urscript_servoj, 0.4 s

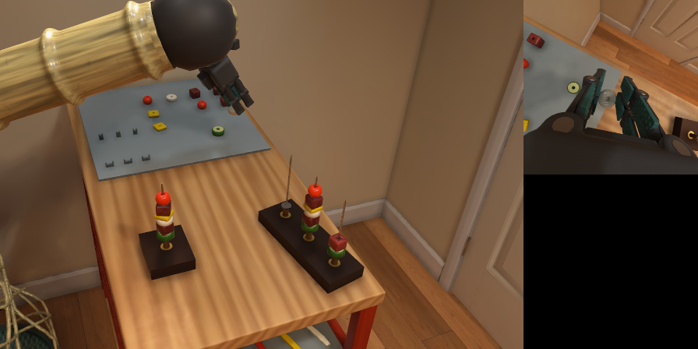R joints 113 23 61 107 72 58 84, 792 43 151, 51 8 -86, 15 -99 0, 29. Torso joints 631. Base. Camera 305 -1060 803, 37 72 -59, 90 -42 5
servoj([1.9722, 0.3992, 1.0654, 1.8714, 1.2529, 1.0090, 1.4608])
rq_move(190)
set_torso([0.631])
set_base([0.000, 0.000, 0.0000])

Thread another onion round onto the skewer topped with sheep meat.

servoj([2.0408, 0.5808, 1.0453, 1.9365, 1.3055, 1.0007, 1.3118])
rq_move(196)
set_base([0.000, 0.000, -0.0005])
